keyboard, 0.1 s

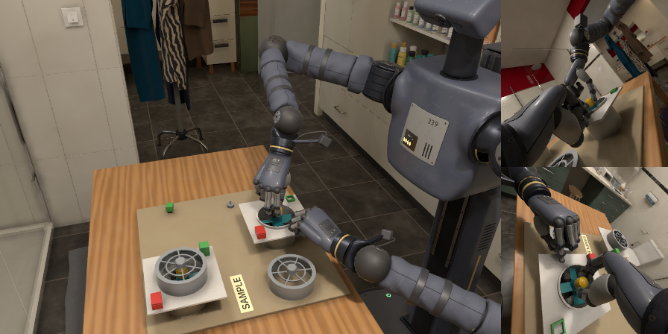R 56 657 873, 0 100 0, -42 0 -91, 16, tips 14 31 124, 24 62 125, 6 62 124, -10 41 57, -22 42 51. L 104 672 815, -51 64 57, 43 77 -48, 0, tips 21 -44 80, 17 -48 125, 6 -44 74, -10 -40 66, -22 -39 60. Base. Camera 757, -1 52 85, 100 2 0

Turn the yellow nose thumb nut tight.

R> d1 e10 x15
